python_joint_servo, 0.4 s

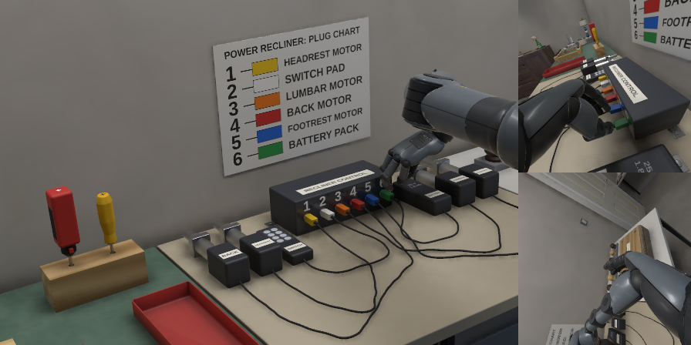R joints 43 59 -18 144 -147 72 -16, 486 -18 383, 55 83 7, 79 -49 -37, 96, tips 17 -13 122, 29 106 123, 6 107 125, -18 107 121. L joints 75 62 -83 55 -119 102 -30, 603 494 86, 19 32 -93, 73 -68 -8, 22, tips 15 -29 123, 25 -65 125, 6 -69 125, -13 -42 58. Torso joints 558. Camera -1032 383 754, 90 23 -36, 22 -97 -7
right.servo_j([0.759, 1.034, -0.310, 2.507, -2.570, 1.261, -0.281])
right.gripper.move(0.096)
right.move_thumb(0.017, -0.013, 0.122)
right.move_index(0.029, 0.106, 0.123)
right.move_middle(0.006, 0.107, 0.125)
right.move_ring(-0.018, 0.107, 0.121)
left.servo_j([1.306, 1.076, -1.452, 0.957, -2.074, 1.788, -0.515])
left.gripper.move(0.022)
left.move_thumb(0.015, -0.029, 0.123)
left.move_index(0.025, -0.065, 0.125)
left.move_middle(0.006, -0.069, 0.125)
left.move_ring(-0.013, -0.042, 0.058)
torso.move(0.558)

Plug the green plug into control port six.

right.servo_j([0.760, 1.033, -0.311, 2.507, -2.571, 1.262, -0.281])
left.servo_j([1.336, 1.140, -1.444, 1.078, -2.049, 1.855, -0.484])
left.gripper.move(0.020)
left.move_thumb(0.016, -0.029, 0.124)
left.move_middle(0.006, -0.065, 0.125)
left.move_ring(-0.013, -0.040, 0.066)
